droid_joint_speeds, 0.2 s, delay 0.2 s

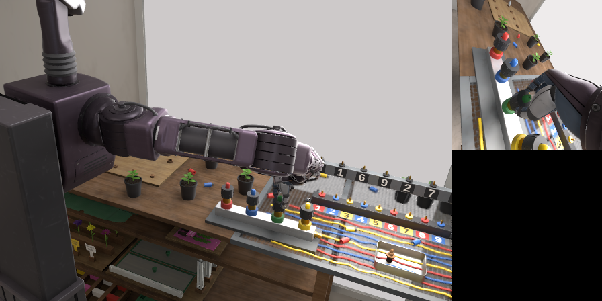R joints 96 75 -125 85 134 -40 -69, 455 -372 115, 0 -1 -100, 63 78 -1, 18, tips 13 18 104, 13 61 106, 5 37 53, -8 35 47, -18 35 43. Torso joints 761. Base. Camera -481 -747 773, 76 46 -45, 54 -84 5

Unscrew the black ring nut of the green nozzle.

[-0.50, -0.30, 0.76, -0.56, -0.35, -0.95, -0.75, 0.95, 0.000, 0.000, 0.000, 0.000, 0.000, 0.000, 0.000, 0.000, 0.000, 0.000, 0.000, 0.000, 0.000, 0.000, 0.000, 0.001, 0.000, 0.000, 0.00]
